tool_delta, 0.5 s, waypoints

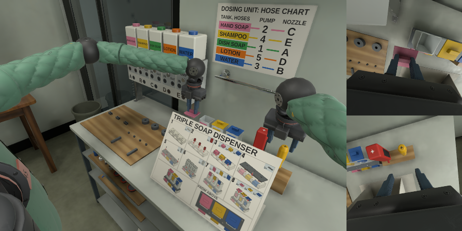R 349 410 500, 22 94 25, 73 1 -68, 57. L 93 479 839, -1 100 0, 76 0 -65, 29. Base. Camera 669, 0 52 85, 100 0 0

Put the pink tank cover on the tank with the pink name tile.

R500500500 L544563511499501505490 B500500500
